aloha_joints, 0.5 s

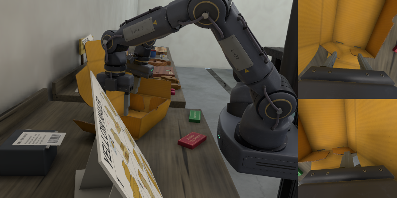R joints -19 41 7 86 -35 58 -34, 530 -61 93, 17 -4 -98, 96 -24 17, 0. L joints 6 38 18 82 -34 68 -71, 536 197 91, 0 0 -100, -100 7 0, 67. Torso joints 415. Base. Camera 285 1014 394, 16 -94 -29, -98 -18 5
[0.099, 0.666, 0.314, 1.431, -0.585, 1.190, -1.232, 0.61, -0.325, 0.715, 0.117, 1.508, -0.605, 1.011, -0.594, 0.00, 0.415, 0.000, 0.000, 0.000]

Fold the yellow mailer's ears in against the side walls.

[0.099, 0.697, 0.311, 1.396, -0.587, 1.190, -1.244, 0.55, -0.323, 0.721, 0.117, 1.507, -0.604, 1.010, -0.596, 0.00, 0.415, 0.000, 0.000, 0.000]
